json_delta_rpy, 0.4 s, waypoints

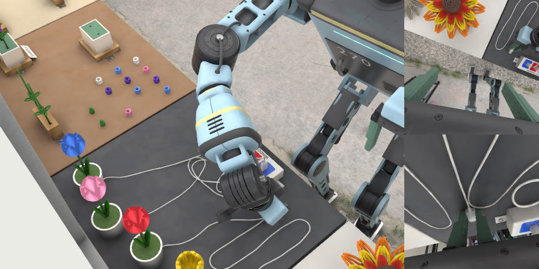R 502 27 796, -45 10 -89, -21 -98 0, 15. L 449 218 1101, 0 0 -100, 0 -100 0, 110. Base. Camera 945 307 1718, -41 -47 -78, -69 72 -7

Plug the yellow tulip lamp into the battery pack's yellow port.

{"right": {"position": {"x": -8.5, "y": -3.3, "z": 37.5}, "rotation": {"roll": 5.3, "pitch": -9.1, "yaw": 7.6}, "grip": 0.00}}
